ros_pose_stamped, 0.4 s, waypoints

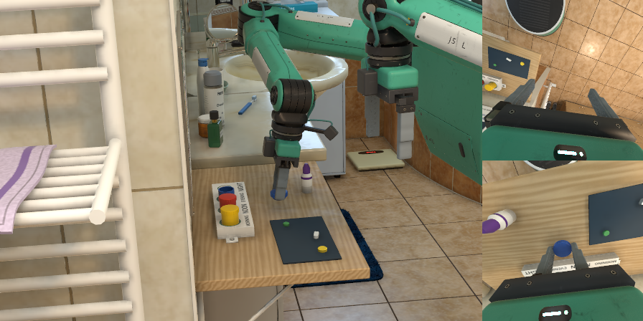R 479 -89 45, 16 -3 -99, 16 99 -1, 35. L 419 342 280, 0 0 -100, 0 100 0, 110. Camera 893 1429 661, -20 -92 -33, -97 23 -5
right_pose: {position: {x: 0.4787, y: -0.0892, z: 0.0446}, orientation: {x: 0.078, y: 0.993, z: -0.010, w: 0.083}}
right_gripper: {position: 0.0353}
left_pose: {position: {x: 0.4186, y: 0.3421, z: 0.2800}, orientation: {x: 0.001, y: -1.000, z: 0.000, w: 0.001}}
left_gripper: {position: 0.1100}

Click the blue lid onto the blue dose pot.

right_pose: {position: {x: 0.5469, y: -0.1189, z: 0.0750}, orientation: {x: 0.078, y: 0.993, z: -0.007, w: 0.084}}
right_gripper: {position: 0.0293}
left_pose: {position: {x: 0.4186, y: 0.3418, z: 0.2800}, orientation: {x: 0.001, y: -1.000, z: 0.000, w: 0.001}}
